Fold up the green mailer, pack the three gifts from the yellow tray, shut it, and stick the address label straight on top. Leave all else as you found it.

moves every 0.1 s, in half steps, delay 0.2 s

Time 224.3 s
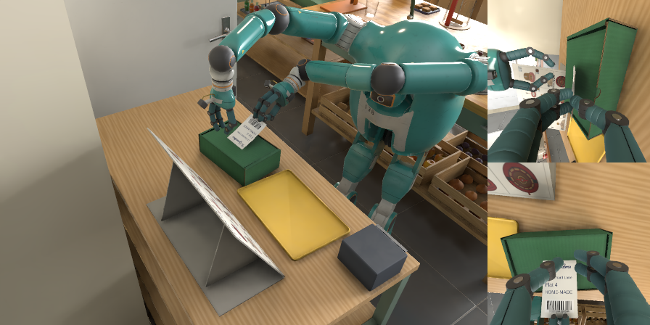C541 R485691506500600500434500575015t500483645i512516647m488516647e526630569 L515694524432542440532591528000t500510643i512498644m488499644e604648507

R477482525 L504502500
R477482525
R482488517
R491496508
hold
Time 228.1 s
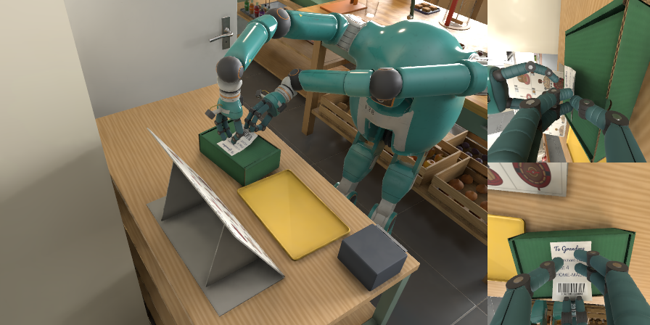C541 R491696501500600500434500575015t500483645i512516647m488516647e527632566 L507700517432542440532591528000t500510643i512498644m488499644e603652508

hold
R501510497 Li500519489
R500520496
R498528497
R499528498
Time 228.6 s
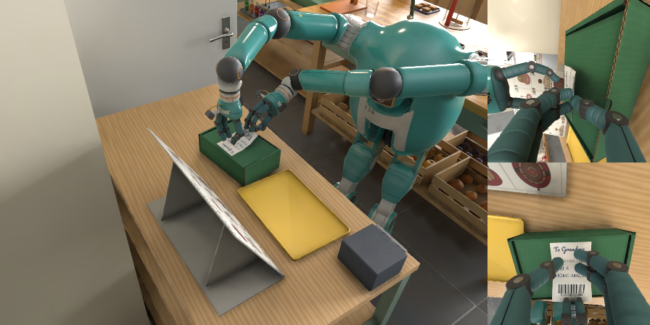C541 R491697501500600500434500575015t500483645i512516647m488516647e527632566 L508700517432542440532591528000t500510643i512498644m488499644e603652508

R500526500
R501522502
R500520500
R500526500
R500526500
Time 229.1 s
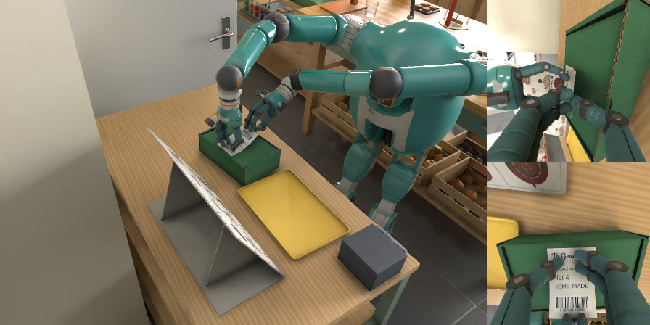C541 R490702501500600499434500576015t500484645i512515646m488516647e526635565 L507700517432542440532591528000t500510643i512499644m488499644e603652508

Rt500499501
Rt500498501
hold
R498526501 Lt500483491i500514492m500514492
R498532501 Lt500494498i500505498m500505498
